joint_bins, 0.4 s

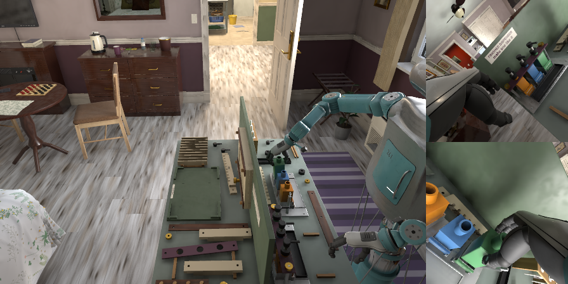R joints 62 56 -78 104 40 -67 53, 498 -307 139, -10 -15 -98, 100 0 -10, 47, tips 15 10 124, 21 72 125, 4 72 125. L joints 67 90 -82 133 40 -37 51, 412 326 238, 20 -5 -98, -95 25 -21, 60, tips 15 -9 125, 21 -84 125, 4 -85 125. Torso joints 421. Base. Camera 818 914 1050, 1 -84 -54, -100 0 -2

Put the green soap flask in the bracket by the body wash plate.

106 147 127 135 104 171 151 86 128 129 128 128 128 128 129 127 127 128 128 128 128 129 128 127 160 128 128 128 128 128 128 128 128 128 128 128 128 128
